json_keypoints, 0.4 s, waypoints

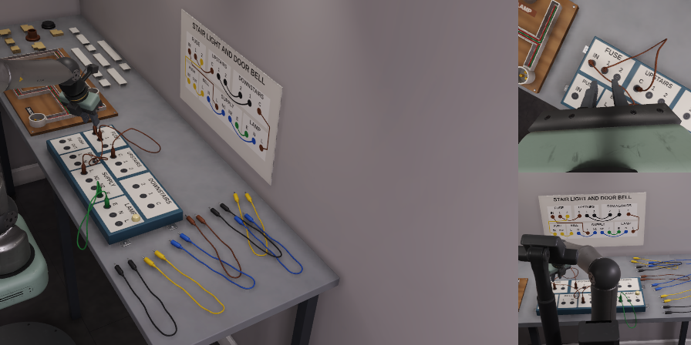R 390 199 130, 34 22 -91, 55 -83 0, 26. Base. Camera -154 -1389 1168, 49 64 -59, 83 -55 9
{"arm": {"points": [348.9, 172.5, 239.4, 377.0, 218.0, 129.5, 402.1, 179.9, 129.6]}, "base": [0.0, 0.0, 0.000]}

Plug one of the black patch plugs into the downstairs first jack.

{"arm": {"points": [353.2, 174.4, 263.2, 373.4, 214.7, 149.7, 398.5, 176.6, 149.8]}, "base": [0.0, -0.2, 0.000]}
